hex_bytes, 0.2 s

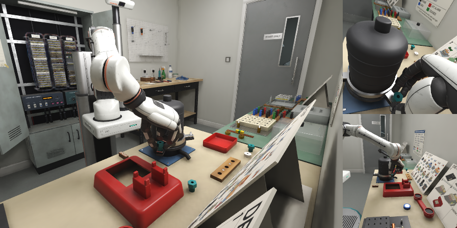R -40 273 564, -7 96 26, 97 0 26, 21, tips 22 47 176, 34 89 179, 9 89 178, -14 57 85, -31 58 76. Base. Camera 361, 0 29 96, 100 -1 0

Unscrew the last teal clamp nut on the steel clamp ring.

8077FF8046F57FCBD8CC07FF7ED801804822801800823802800800800800800800800800800
